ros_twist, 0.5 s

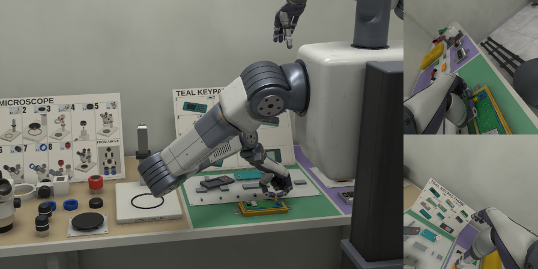R 543 29 1251, 0 0 -100, 100 0 0, 96, tips 15 -12 123, 21 106 124, 4 106 125, -13 107 122, -28 104 102. L 381 87 808, 0 0 -100, -4 100 0, 0, tips 18 -37 106, 19 -56 108, 6 -43 74, -10 -40 66, -21 -39 59. Base. Camera -1024 553 1530, 93 -16 -33, -17 -99 -1

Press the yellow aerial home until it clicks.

right_twist: {linear: {x: 0.000, y: 0.000, z: 0.000}, angular: {x: 0.00, y: 0.00, z: 0.00}}
right_gripper: {position: 0.096}
right_thumb: {thumb_x: 0.000, thumb_y: 0.000, thumb_z: 0.000}
right_index: {index_x: 0.000, index_y: 0.000, index_z: 0.000}
right_middle: {middle_x: 0.000, middle_y: 0.000, middle_z: 0.000}
right_ring: {ring_x: 0.000, ring_y: 0.000, ring_z: 0.000}
right_little: {little_x: 0.000, little_y: 0.000, little_z: 0.000}
left_twist: {linear: {x: -0.001, y: 0.008, z: -0.041}, angular: {x: 0.00, y: -0.01, z: 0.25}}
left_gripper: {position: 0.000}
left_thumb: {thumb_x: 0.000, thumb_y: -0.008, thumb_z: 0.000}
left_index: {index_x: 0.000, index_y: 0.007, index_z: 0.000}
left_middle: {middle_x: 0.000, middle_y: 0.000, middle_z: 0.000}
left_ring: {ring_x: 0.000, ring_y: 0.000, ring_z: 0.000}
left_little: {little_x: 0.000, little_y: 0.000, little_z: 0.000}
cmd_vel: {linear: {x: 0.000, y: 0.000}, angular: {z: 0.000}}
